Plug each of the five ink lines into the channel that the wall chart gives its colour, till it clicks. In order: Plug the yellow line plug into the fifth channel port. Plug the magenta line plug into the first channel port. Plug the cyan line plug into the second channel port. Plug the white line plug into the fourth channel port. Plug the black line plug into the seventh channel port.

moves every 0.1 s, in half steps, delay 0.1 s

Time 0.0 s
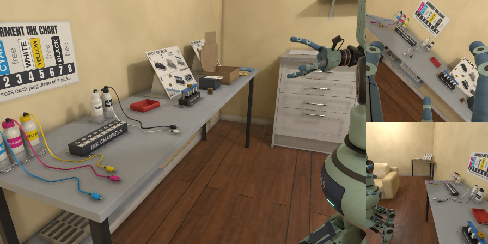C521 R604540499401506508507487599142t500418647i571541647m429541647e636461460

hold
B504499496
B515496485
B529491470
B542487457
B550484449
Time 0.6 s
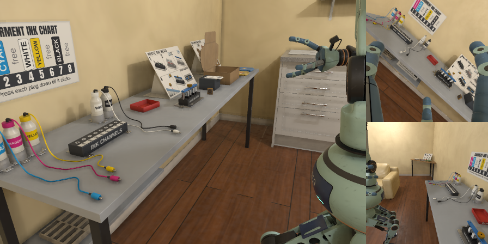C521 R601540504402506516516487598142t500418647i571541647m429541647e630461463

B554482445
B553482446
B548484451
B539488459
B527492470
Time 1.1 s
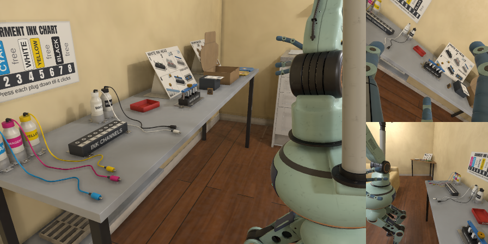C521 R594540519407507535534487593142t500418647i571541647m429541647e615461472

B513496485
hold
hold
hold
hold
